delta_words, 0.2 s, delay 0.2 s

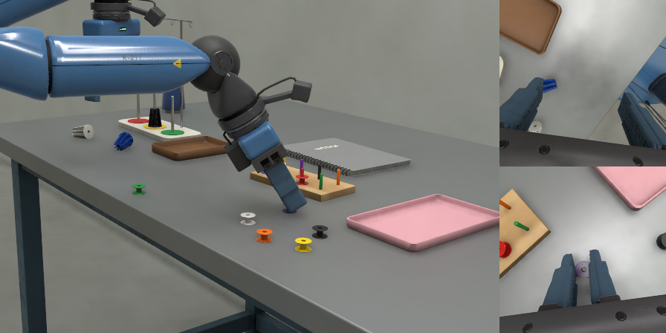R 67 303 969, 52 85 8, 16 0 -99, 19. L -234 198 1241, 1 100 0, -56 1 -83, 94. Camera 323, 1 26 97, 100 -2 0

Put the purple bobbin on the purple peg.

R right 2 up 30 away 12 ccw 2 close 19 L right 0
